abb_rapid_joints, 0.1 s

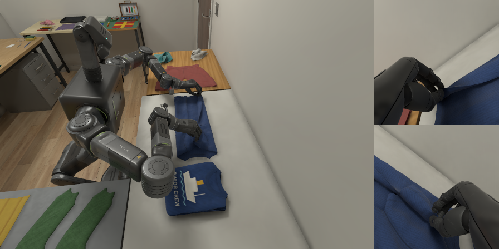R joints 98 39 -101 136 -155 92 -79, 466 -99 43, 32 1 -95, 95 0 32, 0, tips 16 43 123, 21 57 126, 4 55 124, -12 50 122, -28 53 109. L joints 73 69 -85 132 -4 -63 90, 522 248 35, 56 0 -83, -83 0 -56, 0, tips 17 -45 122, 21 -59 126, 4 -55 125, -12 -50 122, -28 -52 109. Torso joints 180. Base. Camera 403 -666 709, 3 70 -72, 100 -7 -2
T_ROB_R: MoveAbsJ [97.9,39.3,-101.3,136.2,-155.1,91.6,-79.2], vmax, fine, tool0;
T_ROB_R: g_MoveTo 0.0;
T_ROB_R: Set_thumb [15.6,42.6,122.7];
T_ROB_R: Set_index [20.7,57.2,125.7];
T_ROB_R: Set_middle [4.2,54.7,124.0];
T_ROB_R: Set_ring [-12.3,50.4,121.7];
T_ROB_R: Set_little [-27.8,53.0,109.5];
T_ROB_L: MoveAbsJ [72.9,69.1,-85.5,132.3,-4.2,-63.4,90.3], vmax, fine, tool0;
T_ROB_L: g_MoveTo 0.0;
T_ROB_L: Set_thumb [16.9,-45.3,121.9];
T_ROB_L: Set_index [21.5,-58.7,126.2];
T_ROB_L: Set_middle [4.0,-54.9,125.2];
T_ROB_L: Set_ring [-12.1,-50.2,121.7];
T_ROB_L: Set_little [-28.1,-51.9,109.1];
Set_torso [179.6];
Set_base [0.0,0.0,0.0];

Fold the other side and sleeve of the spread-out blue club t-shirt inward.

T_ROB_R: MoveAbsJ [97.0,39.0,-102.5,136.5,-157.5,92.4,-78.5], vmax, fine, tool0;
T_ROB_R: Set_thumb [16.0,51.3,119.5];
T_ROB_R: Set_index [20.1,48.0,122.5];
T_ROB_R: Set_middle [4.3,53.1,123.2];
T_ROB_R: Set_ring [-12.3,50.3,121.7];
T_ROB_R: Set_little [-27.7,53.6,109.5];
T_ROB_L: MoveAbsJ [72.1,69.2,-85.6,132.3,-5.8,-63.4,91.1], vmax, fine, tool0;
T_ROB_L: g_MoveTo 0.2;
T_ROB_L: Set_thumb [16.8,-52.6,119.0];
T_ROB_L: Set_index [20.6,-48.1,122.3];
T_ROB_L: Set_middle [4.3,-50.8,123.1];
T_ROB_L: Set_little [-28.0,-51.9,109.1];
Set_base [-0.2,0.0,0.0];
